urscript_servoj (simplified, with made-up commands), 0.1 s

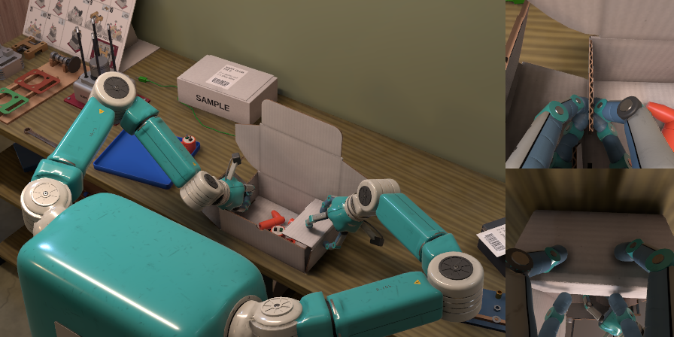R joints 83 66 -76 107 111 -50 -82, 478 -133 86, 9 59 -80, -70 61 37, 61, tips 0 -37 123, 39 0 123, 0 38 123, -36 0 123. L joints 102 42 -105 123 35 -77 -105, 503 106 45, 77 -2 -63, 44 -71 56, 1, tips 0 8 122, 6 0 123, 0 -7 122, -8 0 122. Torso joints 330. Base. Camera -624 -695 1296, 63 43 -64, 56 -83 -1
right: servoj([1.4567, 1.1445, -1.3212, 1.8680, 1.9444, -0.8774, -1.4243])
right: rq_move(132)
right: set_thumb([0.000, -0.037, 0.123])
right: set_index([0.039, 0.000, 0.123])
right: set_middle([0.000, 0.038, 0.123])
right: set_ring([-0.036, 0.000, 0.123])
left: servoj([1.7759, 0.7335, -1.8259, 2.1503, 0.6053, -1.3479, -1.8335])
left: rq_move(253)
left: set_thumb([0.000, 0.008, 0.122])
left: set_index([0.006, 0.000, 0.123])
left: set_middle([0.000, -0.007, 0.122])
left: set_ring([-0.008, 0.000, 0.122])
set_torso([0.330])
set_base([0.000, 0.000, 0.0000])

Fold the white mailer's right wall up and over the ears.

right: servoj([1.5721, 1.0800, -1.4104, 1.8938, 1.7522, -0.9380, -1.2322])
right: rq_move(162)
right: set_thumb([0.000, -0.031, 0.122])
right: set_index([0.029, 0.000, 0.122])
right: set_middle([0.000, 0.028, 0.122])
right: set_ring([-0.027, 0.000, 0.121])
left: servoj([1.7521, 0.7207, -1.8488, 2.1461, 0.5453, -1.3610, -1.8085])
left: rq_move(255)
left: set_thumb([0.000, -0.019, 0.099])
left: set_index([-0.034, 0.000, 0.080])
left: set_middle([0.000, 0.031, 0.083])
left: set_ring([0.029, 0.000, 0.084])
set_torso([0.329])
set_base([0.000, 0.000, -0.0006])
